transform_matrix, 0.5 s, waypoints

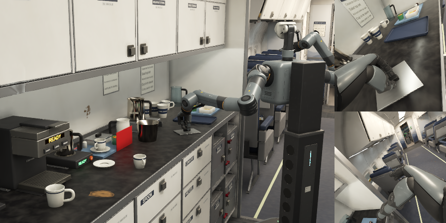R 371 -298 462, 81 43 -40, 46 -89 -2, 96, tips 17 -13 122, 29 106 123, 6 107 125, -18 107 121. L 317 525 29, -1 -13 -99, -99 13 -1, 12, tips 17 -31 124, 25 -60 125, 6 -60 125, -13 -40 67. Base. Camera -1722 1887 664, 84 -50 -21, -51 -86 0
right matrix: 0.366 0.458 0.810 0.371 0.163 -0.889 0.428 -0.298 0.916 -0.024 -0.400 0.462; gripper: 0.096; thumb: 0.017 -0.013 0.122; index: 0.029 0.106 0.123; middle: 0.006 0.107 0.125; ring: -0.018 0.107 0.121
left matrix: -0.133 -0.991 -0.007 0.317 -0.983 0.133 -0.126 0.525 0.126 -0.010 -0.992 0.029; gripper: 0.012; thumb: 0.017 -0.031 0.124; index: 0.025 -0.060 0.125; middle: 0.006 -0.060 0.125; ring: -0.013 -0.040 0.067
base: 0.000 0.000 0.000

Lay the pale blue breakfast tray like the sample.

right matrix: 0.365 0.458 0.810 0.371 0.163 -0.889 0.429 -0.298 0.916 -0.024 -0.400 0.462
left matrix: -0.133 -0.991 -0.007 0.317 -0.983 0.133 -0.126 0.524 0.126 -0.010 -0.992 0.034; gripper: 0.000; thumb: 0.022 -0.068 0.106; index: 0.023 -0.042 0.117; middle: 0.006 -0.041 0.115; ring: -0.013 -0.040 0.064
